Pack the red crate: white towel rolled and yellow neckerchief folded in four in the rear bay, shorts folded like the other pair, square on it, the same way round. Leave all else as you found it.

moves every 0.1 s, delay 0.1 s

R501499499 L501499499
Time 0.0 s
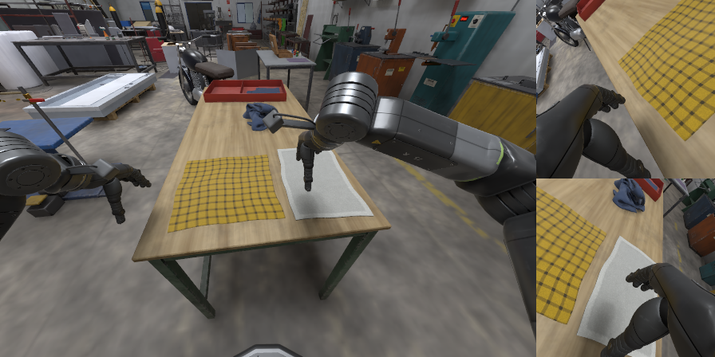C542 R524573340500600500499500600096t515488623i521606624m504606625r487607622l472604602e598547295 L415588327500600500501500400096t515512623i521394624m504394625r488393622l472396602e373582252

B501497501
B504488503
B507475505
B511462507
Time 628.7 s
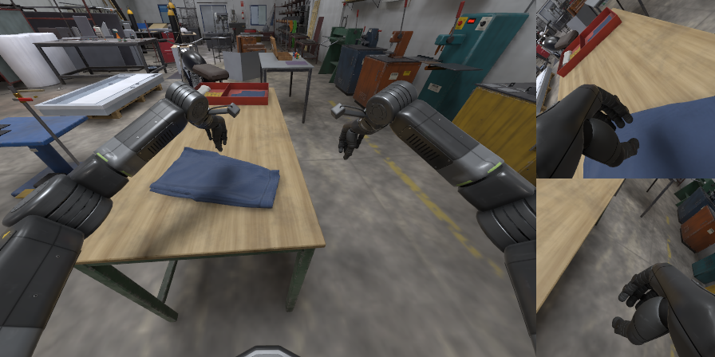C542 R564583376500600500506500600023t515528624i521566626m504566625r487566622l472568609e602561290 L459583388501600508494508401024t515472624i521434625m504434625r488433622l472431609e410562299

B497445512
B497451512
B498457510
B498463508
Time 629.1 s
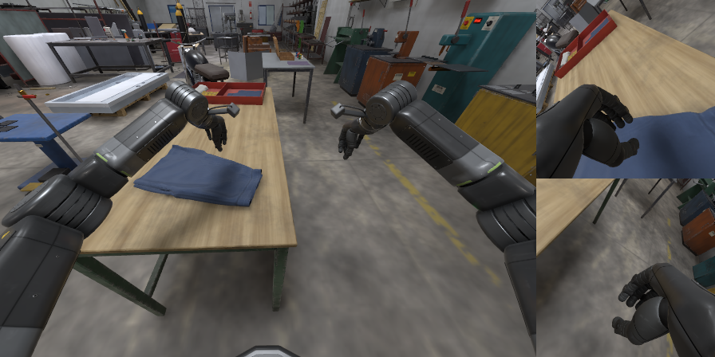C542 R563583376500600500506500600023t515528624i521566626m504566625r487566622l472568609e604561290 L459583388500600509494509401024t515472624i521434625m504434625r488433622l472431609e412562299

B498470506
B498479505
B499488503
B500495502
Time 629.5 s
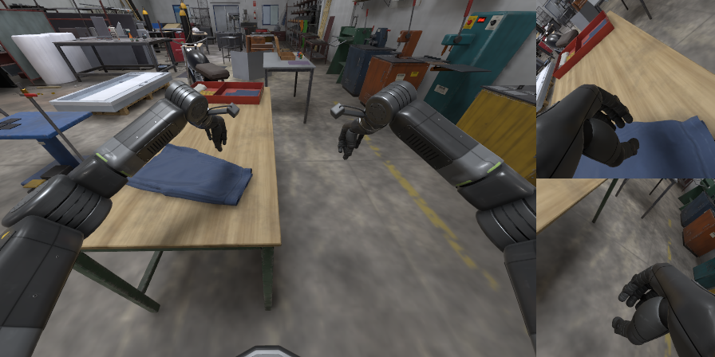C542 R563583376500600500506500600023t515528624i521566626m504566625r487566622l472568609e603561290 L459583388500600508494508401024t515472624i521434625m504434625r488433622l472431609e411562298

B501497503
B501494506
B501488510
B501483515
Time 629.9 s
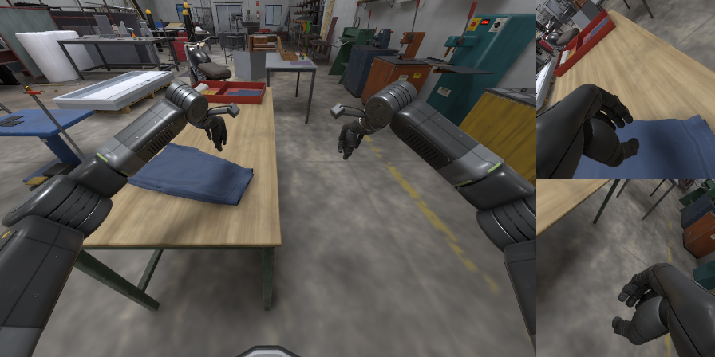C542 R564583376500600500505500600023t515528624i521566626m504566625r487566622l472568609e606561290 L459584388501600508494508401024t515472624i521434625m504434625r488433622l472431609e414562299

B502478519
B502474523
B503470527
B504466532
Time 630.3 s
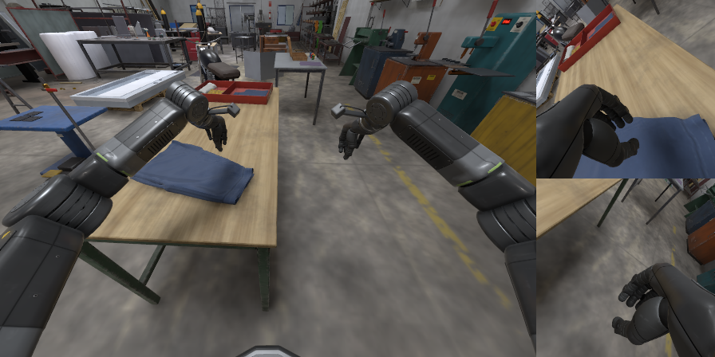C542 R564583376500600500506500600023t515528624i521566626m504566625r487566622l472568609e605561289 L459583388501600508494508401024t515472624i521434625m504434625r488433622l472431609e413562299

B504462535
B505458538
B505454542
B506451545
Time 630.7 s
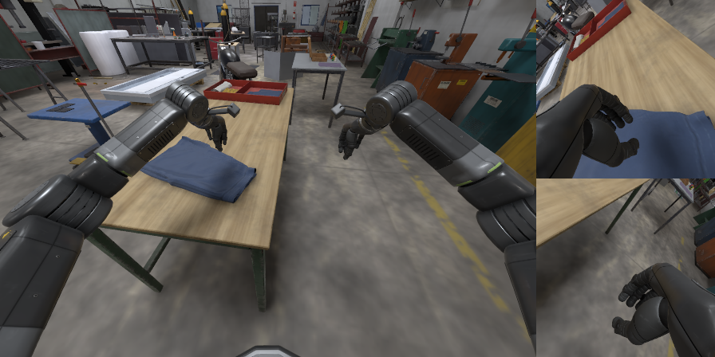C542 R564583377500600500506500600023t515528624i521566626m504566625r487566622l472568609e604561288 L459583388501600508494508401024t515472624i521434625m504434625r488433622l472431609e413562300

B506448548
B507445551
B508441554
B508439556
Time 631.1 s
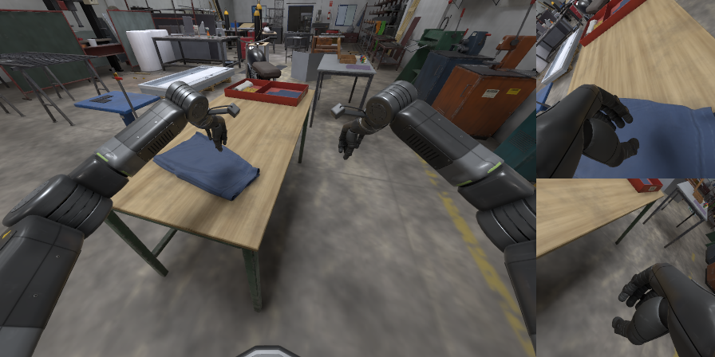C542 R564583377500600500506500600023t515528624i521566626m504566625r487566622l472568609e604561288 L459583388501600508494508401024t515472624i521434625m504434625r488433622l472431609e412562300

B508437559
B509434561
B509432562
B509431563
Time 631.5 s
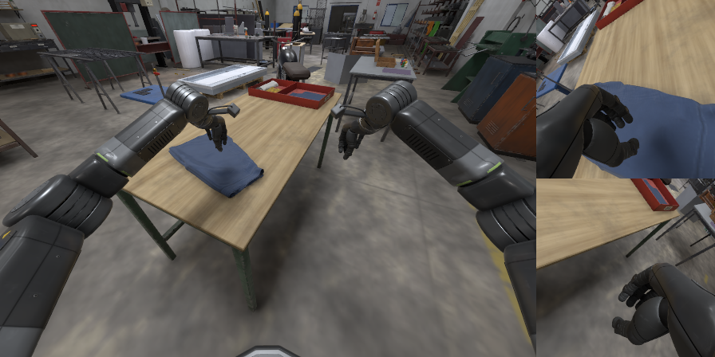C542 R564583377500600500506500600023t515528624i521566626m504566625r487566622l472568609e604561288 L459583388501600508494509401024t515472624i521434625m504434625r488433622l472431609e412562301

B509430565
B510429566
B510428566
B510428566
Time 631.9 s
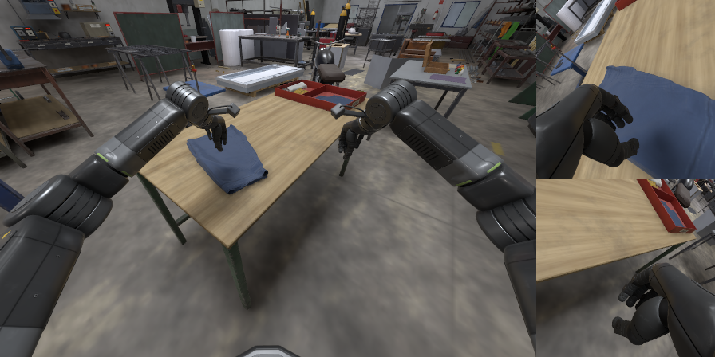C542 R564583377500600500506500600023t515528624i521566626m504566625r487566622l472568609e603561288 L459583388501600508494509401024t515472624i521434625m504434625r488433622l472431609e412562301

B510427567
B511427568
B510428566
B510429565
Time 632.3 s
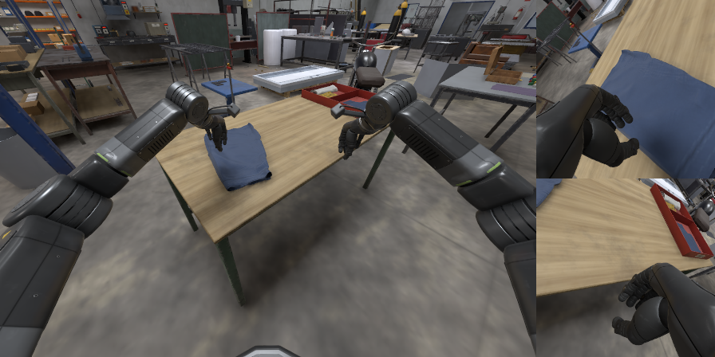C542 R564583377500600500506500600023t515528624i521566626m504566625r487566622l472568609e603561288 L459583388501600508494509401024t515472624i521434625m504434625r488433622l472431609e411562301

B509431564
B509432563
B509432562
B509434561
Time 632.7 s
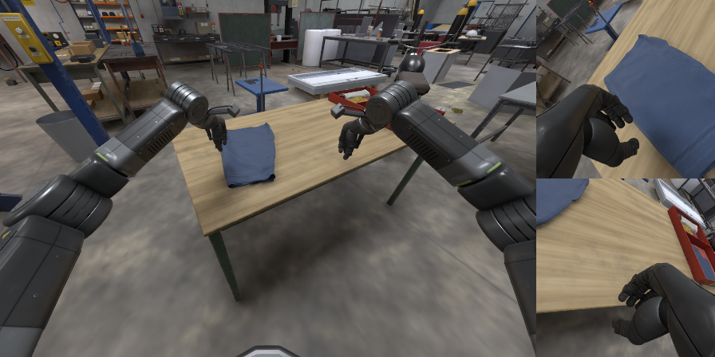C542 R564583377500600500506500600023t515528624i521566626m504566625r487566622l472568609e605561290 L459583388501600508494508401024t515472624i521434625m504434625r488433622l472431609e413562299

B509436559
B508439556
B507442553
B507446550
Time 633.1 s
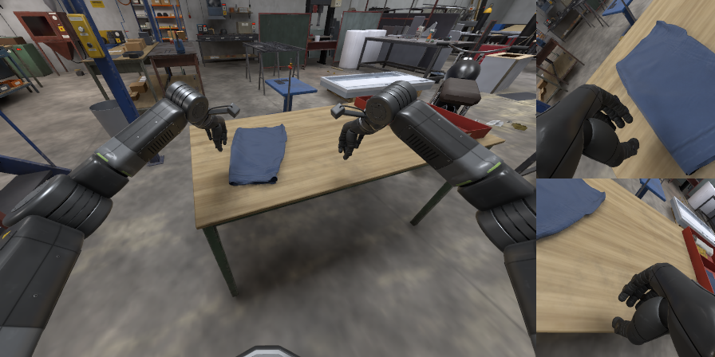C542 R564584377500600500506500600023t515528624i521566626m504566625r487566622l472568609e603561288 L459583388500600508494508401024t515472624i521434625m504434625r488433622l472431609e411562300

B506448548
B506451545
B505455542
B505459537
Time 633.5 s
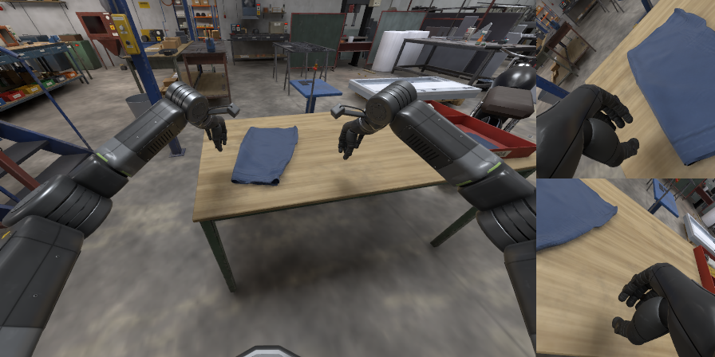C542 R564583377500600500506500600023t515528624i521566626m504566625r487566622l472568609e604561288 L459583388501600508494508401024t515472624i521434625m504434625r488433622l472431609e412562300

B504463533
B503467531
B503472527
B502476522
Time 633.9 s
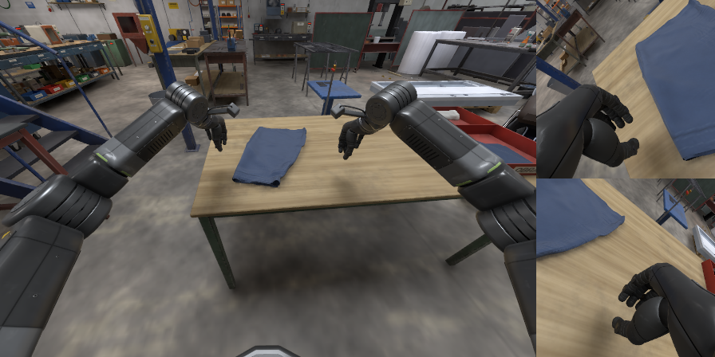C542 R564583376500600500506500600023t515528624i521566626m504566625r487566622l472568609e605561290 L459583388501600508494508401024t515472624i521434625m504434625r488433622l472431609e413562298

B502480518
B501484514
B501489510
B501493506
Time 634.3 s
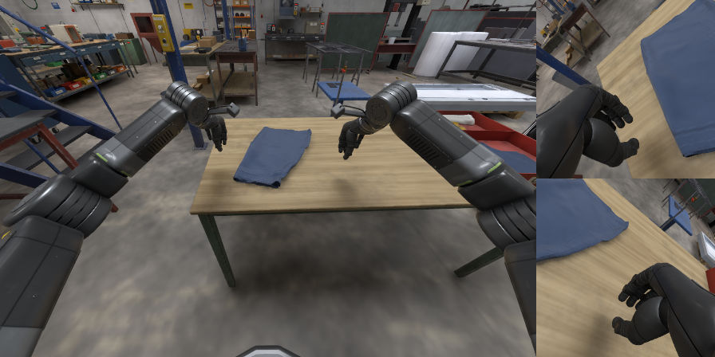C542 R564583376500600500506500600023t515528624i521566626m504566625r487566622l472568609e604561290 L459583388501600508494508401024t515472624i521434625m504434625r488433622l472431609e412562299

hold
hold
hold
hold
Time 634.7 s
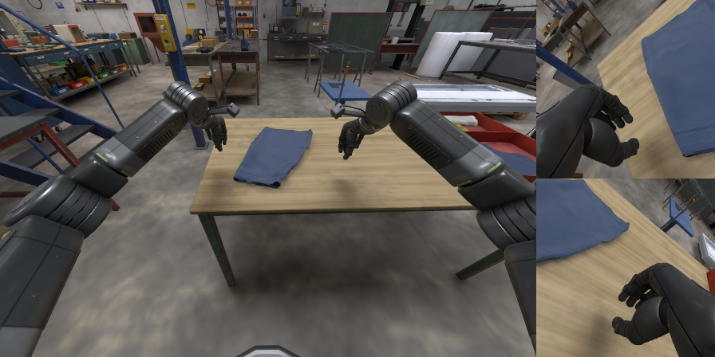C542 R564583376500600500506500600023t515528624i521566626m504566625r487566622l472568609e605561290 L459583388501600508494508401024t515472624i521434625m504434625r488433622l472431609e413562298

hold
R486504498499501502500t500498500i500502499m500502500r500503500l501502500 L503504497498502498500t500503500i500497500m500497500r500497500l500497500
R472509498499501504500t500493500i500507499m500508500r500508500l501508500 L506509496496503497500t500508500i500491500m500492500r500492500l500492500
R463512498498501505500t500487500i500512500m500513500r500512500l500513500 L507513495495504496500t500513500i500487500m500487500r500488500l500488500
